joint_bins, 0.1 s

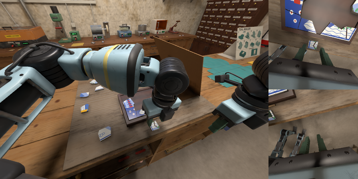R joints 134 55 -83 125 -76 100 42, 414 -230 103, 0 0 -100, 50 -87 0, 25. L joints 135 8 -92 102 100 -88 122, 427 -38 62, 2 0 -100, 49 -87 1, 47. Torso joints 299. Base. Head 10 41. Camera 230 14 387, 74 13 -66, 17 -99 0

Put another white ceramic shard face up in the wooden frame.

128 128 128 128 128 128 128 59 128 128 128 128 128 128 128 109 128 128 128 128 128 128
